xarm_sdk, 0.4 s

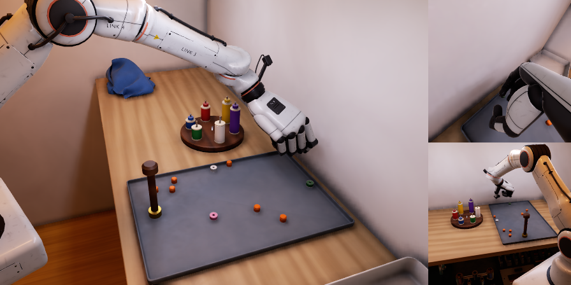R 826 -243 87, 35 -3 -94, 1 -100 3, 12, tips 25 43 155, 25 91 157, 9 62 105, -14 57 94, -31 55 84. Base. Camera 112 -676 603, 58 62 -53, 73 -68 1
arm.set_servo_cartesian([825.7, -243.1, 87.4, 178.0, -20.7, 1.3])
arm.set_gripper_position(76)
arm.move_thumb(24.6, 42.7, 154.7)
arm.move_index(24.9, 90.7, 156.9)
arm.move_middle(9.2, 61.7, 105.0)
arm.move_ring(-14.0, 57.0, 94.1)
arm.move_little(-30.7, 55.4, 84.2)
base.move(0.0, 0.0, 0.0)

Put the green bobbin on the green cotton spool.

arm.set_servo_cartesian([821.0, -286.0, 64.2, 177.9, -23.9, -15.4])
arm.move_thumb(24.6, 41.9, 154.6)
arm.move_index(24.8, 89.8, 156.7)
arm.move_middle(8.3, 62.2, 104.4)
arm.move_ring(-14.1, 57.1, 94.1)
arm.move_little(-30.4, 55.3, 84.3)
base.move(-0.2, -0.2, 0.0)
